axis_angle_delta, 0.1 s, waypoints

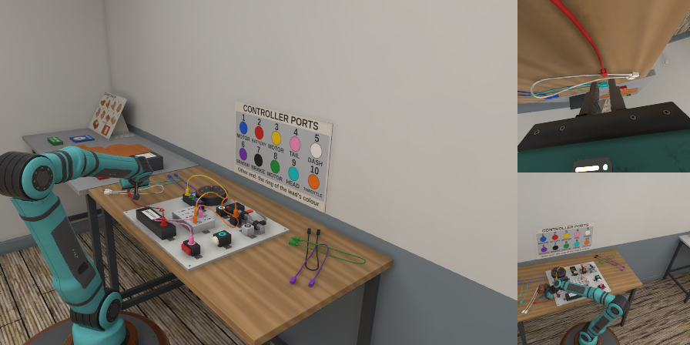R 413 299 52, 23 72 -66, -95 31 0, 19. Base. Camera -463 -1189 725, 72 61 -33, 66 -75 3

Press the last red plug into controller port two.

position: 0.0 0.2 -0.2; rotation: -0.79 0.51 -0.34 0.3
base: 0.0 -0.1 0.0
